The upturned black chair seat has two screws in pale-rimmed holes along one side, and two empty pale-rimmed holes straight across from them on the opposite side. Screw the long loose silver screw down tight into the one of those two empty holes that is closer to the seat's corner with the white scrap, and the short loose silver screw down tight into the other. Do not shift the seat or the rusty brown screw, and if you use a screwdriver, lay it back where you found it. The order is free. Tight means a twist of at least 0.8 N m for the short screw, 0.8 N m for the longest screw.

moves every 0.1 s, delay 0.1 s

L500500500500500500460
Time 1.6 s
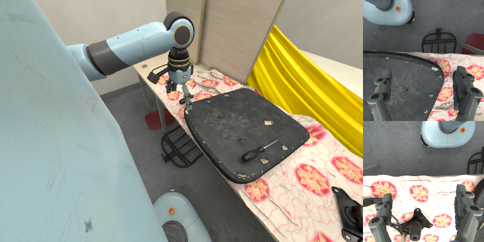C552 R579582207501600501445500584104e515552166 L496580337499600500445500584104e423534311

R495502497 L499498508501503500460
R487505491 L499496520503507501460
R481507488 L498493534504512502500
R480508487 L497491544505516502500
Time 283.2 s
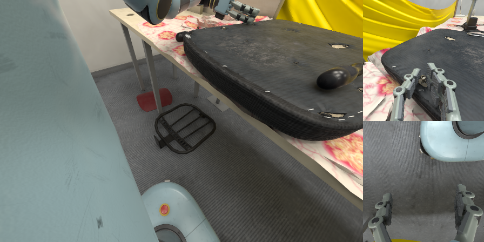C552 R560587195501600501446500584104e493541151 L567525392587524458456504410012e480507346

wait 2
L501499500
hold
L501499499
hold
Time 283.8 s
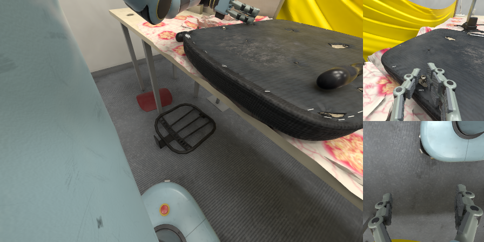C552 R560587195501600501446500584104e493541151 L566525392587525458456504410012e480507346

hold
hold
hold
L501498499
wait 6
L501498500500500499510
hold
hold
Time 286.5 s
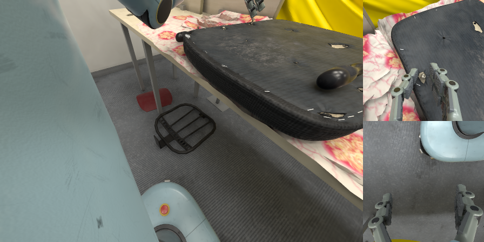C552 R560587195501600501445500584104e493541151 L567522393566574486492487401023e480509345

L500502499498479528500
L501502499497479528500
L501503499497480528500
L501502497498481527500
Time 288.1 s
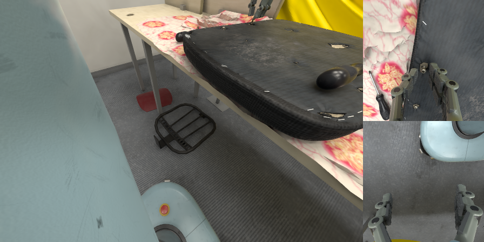C552 R560587195501600501445500584104e493541151 L567525392499600500553501415020e514487336

L501507500
L500504500
hold
hold
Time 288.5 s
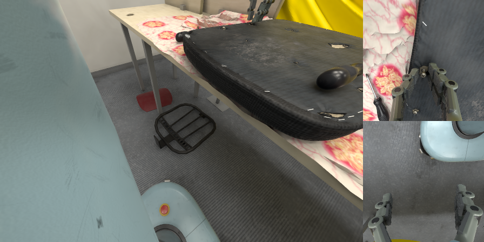C552 R560587195501600501445500584104e493541151 L567527392500600500553500415020e514488336

L499499500500500500489
hold
L500500500
hold
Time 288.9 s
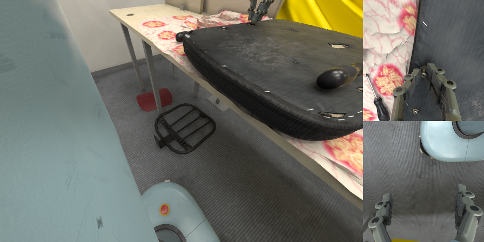C552 R560587195501600501446500584104e493541151 L567527392500600500553500415012e514488336

L500499500501503500500
L500499500501523500497
L500499500500544500497
L500499500500554500497
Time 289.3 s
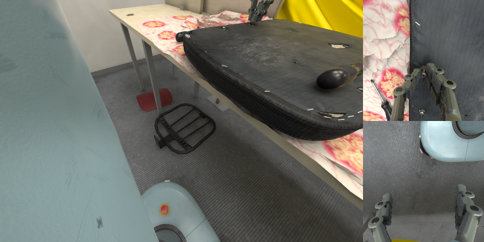C552 R560587195501600501446500584104e493541151 L567527392500600500523500403011e514488336

L500499500500556500500
L500499501500556500500
L500499501500556500500
L500498501501557500500
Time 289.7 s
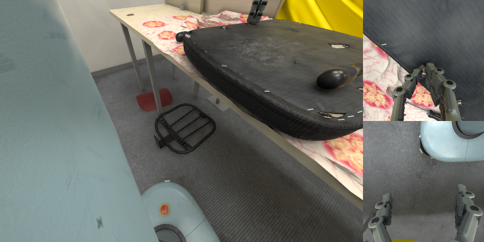C552 R560587195501600501445500584104e493541151 L567528392500600499444499417010e514488336

L501498500501557500500
L501498500501556500500
L501498501500556500500
L500498501500557500500
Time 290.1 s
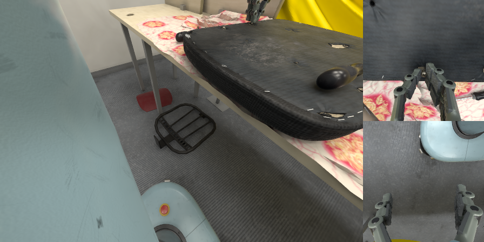C552 R560587195501600501446500584104e493541151 L567528392500600499403500475009e514488336

L500498501501557500500
L500498501501556500500
L501498501501556500500
L501498501500556500500
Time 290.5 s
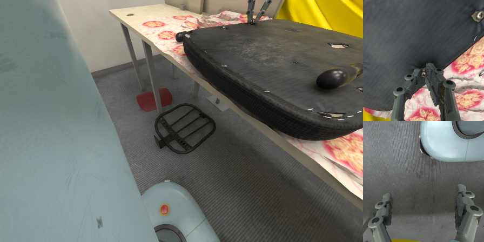C552 R560587195501600501445500584104e493541151 L567528392499600499422500563009e514488336

L501498501500556500500
L500498501501556500500
L500498501501557499500
L501498502501557499500
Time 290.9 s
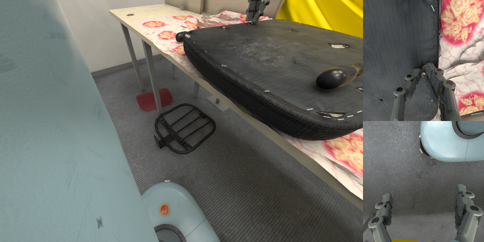C552 R560587195501600501445500584104e493541151 L567528392499600500483500599009e514488336

L501498502501556500500
L501498502501556500500
L501498502501556500500
L501498501501556500500
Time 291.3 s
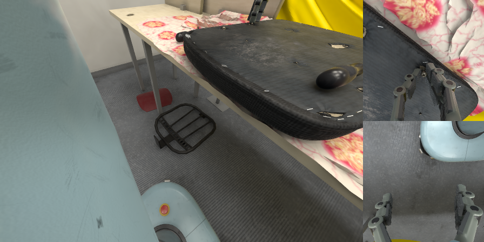C552 R560587195501600501446500584104e493541151 L567528392499600500569501572009e514488336

L501498501501557499500
L501498501500557499500
L501498501500556500500
L502498501501556500500
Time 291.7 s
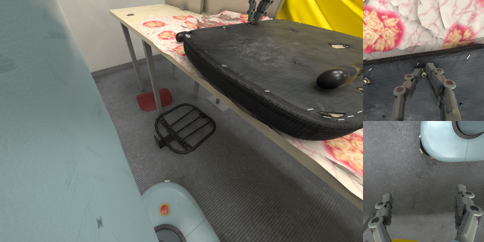C552 R560587195501600501446500584104e493541151 L567528392499600500600501498009e514488336

L502498501501553499500
L501498501501534499500
hold
hold
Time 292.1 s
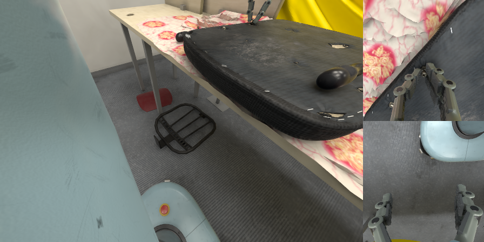C552 R560587195501600501446500584104e493541151 L567528392500600500586500450009e514489336

hold
L500500500500500500500
hold
hold
hold
L500500500500500500500
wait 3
L501498500500477499509
L502497500500453499500
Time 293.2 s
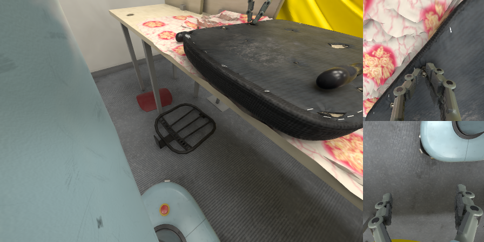C552 R560587195501600501445500584104e493541151 L567528392500600500588500452010e514489336

L501498501500444500500
L500499500500444500500
L500499500500444500500
L500500499500444500500
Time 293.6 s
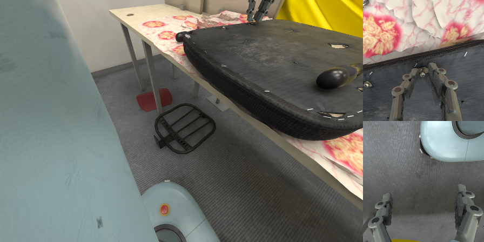C552 R560587195501600501446500584104e493541151 L567527392500600500595500531019e514488336

L500500499500444500500
L499500500500444499500
L500499500500444499500
L500499500499444500500
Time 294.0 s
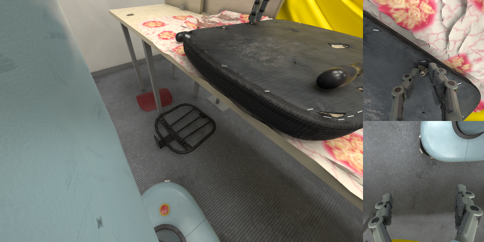C552 R560587195501600501445500584104e493541151 L567527392500600500542500591019e514488336

L500499499499444500500
L499499500500443500500
L499500500500443500500
L500499500500448499500
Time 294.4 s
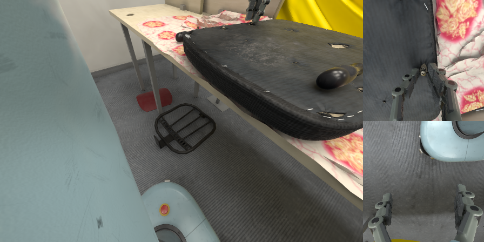C552 R560587195501600501446500584104e493541151 L567527392499600500461500592019e514487336

L500499500500467499500
hold
hold
L500500499500500500500
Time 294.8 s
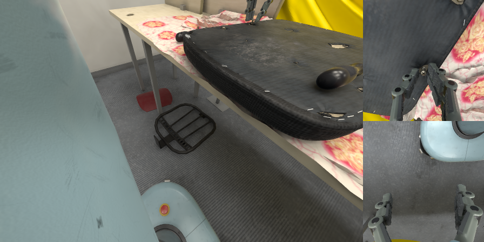C552 R560587195501600501446500584104e493541151 L567527392500600500428500570019e514488336

hold
hold
L500500500500477500500
L500500500500454500500
